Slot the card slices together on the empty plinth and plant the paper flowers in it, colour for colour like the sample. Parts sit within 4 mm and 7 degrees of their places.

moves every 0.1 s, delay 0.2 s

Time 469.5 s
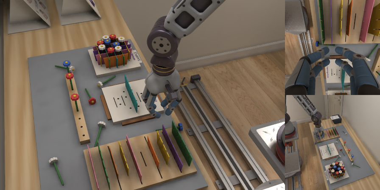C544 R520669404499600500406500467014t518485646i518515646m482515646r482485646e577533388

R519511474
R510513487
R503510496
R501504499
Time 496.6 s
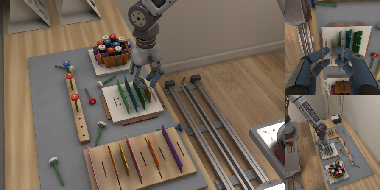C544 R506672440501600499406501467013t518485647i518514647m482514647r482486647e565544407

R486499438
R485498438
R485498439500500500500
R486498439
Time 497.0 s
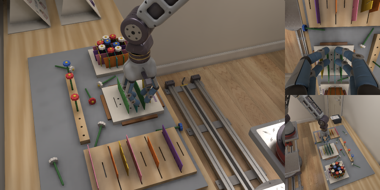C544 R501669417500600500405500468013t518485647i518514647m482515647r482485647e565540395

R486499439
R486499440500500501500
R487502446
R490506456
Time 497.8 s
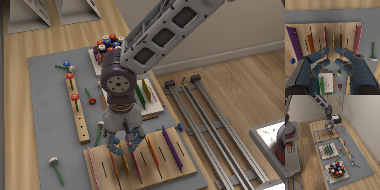C544 R492670374500600501405500468013t518485647i518515647m482515647r482485647e559542376

hold
hold
hold
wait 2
R500506500
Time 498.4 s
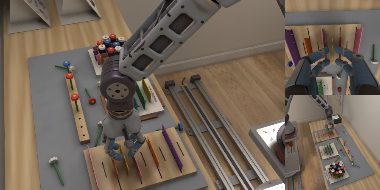C544 R492673373500600500405500468013t518485647i518515647m482515647r482485647e558543375

R500512500t500502500i500497500m500498500r500503500
R500515500t500506500i500494500m500495500r500506500
R500511500m500495500
R500506500t500506500i500494500m500495500r500506500
R500503500t500506500i500494500m500495500r500506500
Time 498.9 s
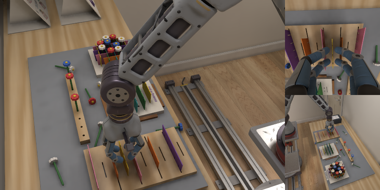C544 R492677373500600500405500468009t518487647i518512647m482513647r482487647e555545375

Rm500495500
Rt500502499i500495498m500497499r500504498
Rt500506496i500489494m500491495r500510495
Rt500510494i500483491m500485492r500515492
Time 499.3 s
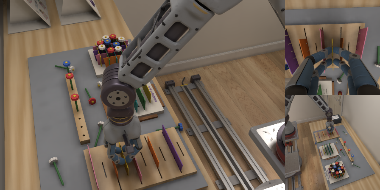C544 R491678373500600500405500468000t518493648i518508648m482508647r482493648e554545375

Rt500512494i500483491m500484492r500517491
Rr500516492
hold
hold
R500490500
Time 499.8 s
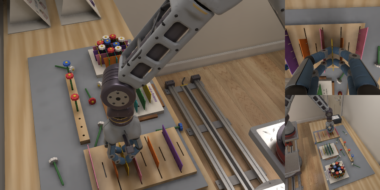C544 R492678373500600500405500468000t518494646i518506647m482507646r482494646e554545375

R500481503
R498478517499500500500
R494484533498501500500
R492491550498501500500
R490496559498500500500
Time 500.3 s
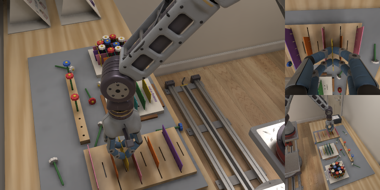C544 R491673375500600500405499468000t518494646i518506647m482507646r482494646e558543376

R489499565497500500500
R490500566497500500500
R490499566497500501500
R490499564
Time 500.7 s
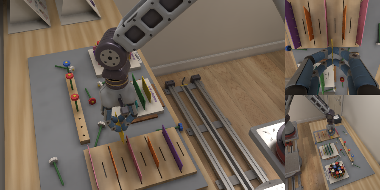C544 R487670397500600496405498469000t518494646i518506647m482507646r482494646e557545388

R490499558498500500500
R492501550498500500500
R495506534
R497509519
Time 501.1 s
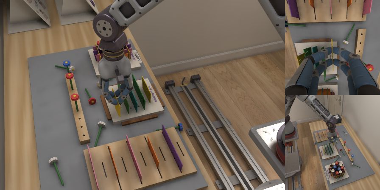C544 R483670422499600492405497469000t518494646i518506647m482507646r482494646e554550402

R498508507
hold
hold
hold
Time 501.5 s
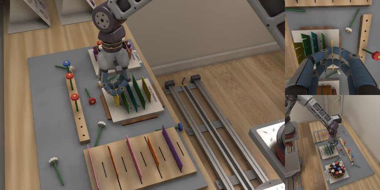C544 R481672432499600491405496469000t518494646i518506647m482507646r482494646e551554408

hold
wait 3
R500503500499500500500
R501505500498501500500
R501506500
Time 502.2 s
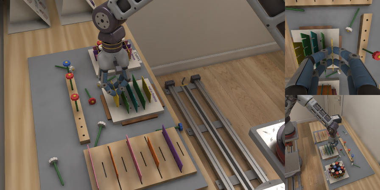C544 R481672432499600491405496469000t518494646i518506647m482507646r482494646e551554407

R500504501
R499503503
R500501506
R500501508
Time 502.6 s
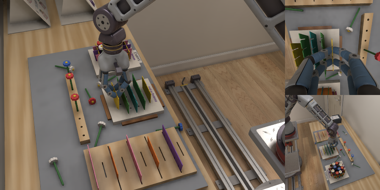C544 R481674432499599489405496470000t518494646i518506646m482507646r482494646e550555408

R500501508
R499502505501500499500
R498502501501500498500
R497504497503500498500
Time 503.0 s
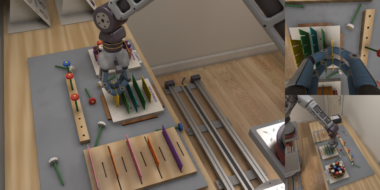C544 R481675435499599489405496470000t518494646i518506646m482507646r482494646e550556410

R498505496505500499500
R500505495506500501500
R501505496506500502500
hold
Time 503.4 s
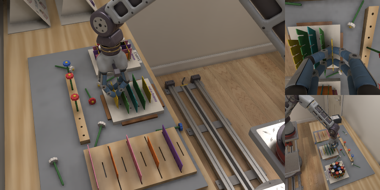C544 R480676434501600494405499469000t518494646i518506646m482507646r482494646e549557409

hold
hold
hold
Rt500506498i500491496m500492497r500508497
Rt500501500i500499500m500499500r500501500
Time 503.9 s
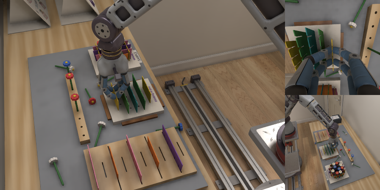C544 R481677434499600499405499469000t518494646i518506647m482507646r482494646e549556407

Rt500499500i500501500m500501500r500499500
hold
Rt500499499i500500499m500501499r500499499
Rt500499499i500501499
Rt500495500i500505500m500505500r500495500
Rt500494500i500506500m500506500r500494500
Rt500496500m500505500
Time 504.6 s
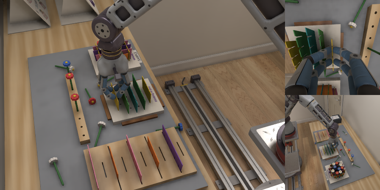C544 R481677434499600498405499469001t518491646i518508647m482509646r482492646e549556407

Rm500502500
Ri500501500
hold
hold
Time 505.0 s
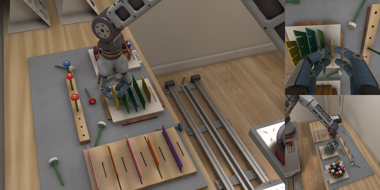C544 R481677434499600498405499469012t518486646i518514647m482514646r482487646e549556407

R502491498
R505482495t500499501i500501500m500501501r500498501
R514479484501500500500t500499500
R524486473t500499500r500499500
R533492462
R538498458500499499500
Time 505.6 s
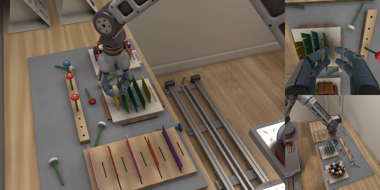C544 R483672431499600499405499470013t518486647i518515647m482515647r482485647e553551404

R540501455
R540501456
R540501456500500500500
R540501455
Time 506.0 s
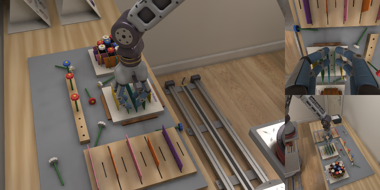C544 R498670415500600500405500468014t518485646i518515647m482516647r482485647e562542395

R539501455
R538501457500499499500
R533504463
R527508470
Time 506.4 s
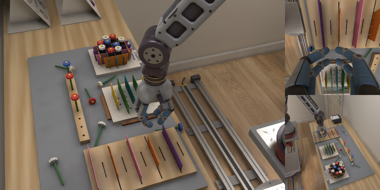C544 R514671397499600500405499468014t518485646i518515647m482515647r482485647e573535386

R517512482500500500500
R509513491
R502510497
R500504499
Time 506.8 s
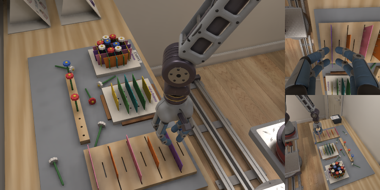C544 R525674385500600501405500468014t518485646i518515647m482515647r482485647e577532381

hold
hold
hold
hold
hold
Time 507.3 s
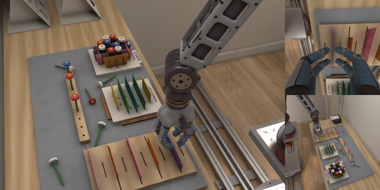C544 R526676384500600501405500468014t518485646i518515647m482515647r482485647e575533380

R500506500
R499512500t500501500i500498500m500497500r500502500
R499515500t500505500i500495500m500494500r500505500
R499511500i500495500
R500507500499501500500t500505500i500495500m500494499r500505500
Rt500505500i500495500m500494499r500505500
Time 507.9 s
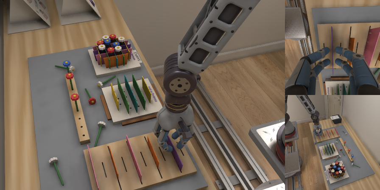C544 R526680384500600500405500468011t518486646i518514647m482513647r482487647e572535381

R500500500500500500500t500505500i500495500m500494500r500505500
Rt500505500i500495500r500505500
R500500500t500503498i500494497m500494497r500505497
Rt500507496i500488494m500488493r500511494
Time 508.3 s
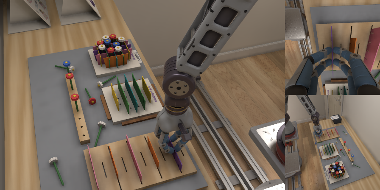C544 R526682384500600500405500468000t518492647i518508647m482508647r482492647e570536381

Rt500510494i500483491m500483490r500516491
Ri500485492m500485492
hold
hold
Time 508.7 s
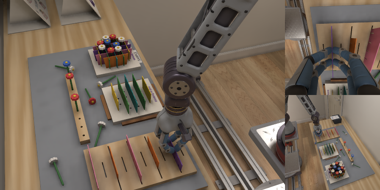C544 R526682384500600500405500468000t518493646i518506646m482506646r482493646e570536381

R500491500
R500481501500501500500
R497471505500504500500
R492469513500510500500
R483475528500524500500
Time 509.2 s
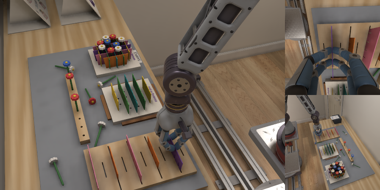C544 R526678385500600500405500468000t518493646i518506646m482506646r482493646e573534381

R475484543500537500500
R470491552500543500500
R470491554500544500500
R469491554500545500500
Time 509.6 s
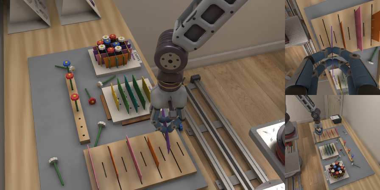C544 R519668395500600500400500498000t518493646i518506646m482506646r482493646e578532384

R469491553501545500500
R470491553501544500500
R471492551501543500500
R474493546501540500500
